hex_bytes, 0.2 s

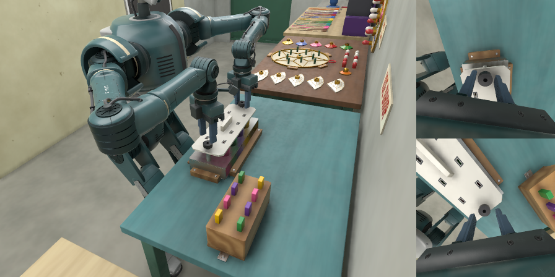R -25 476 713, 0 100 1, 57 1 -82, 44. L 106 512 981, 1 100 0, 70 0 -71, 39. Base. Camera 627, -3 57 82, 100 5 0

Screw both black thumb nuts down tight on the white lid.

7FD7E28B38008008009A0800800800800800800A44800800800
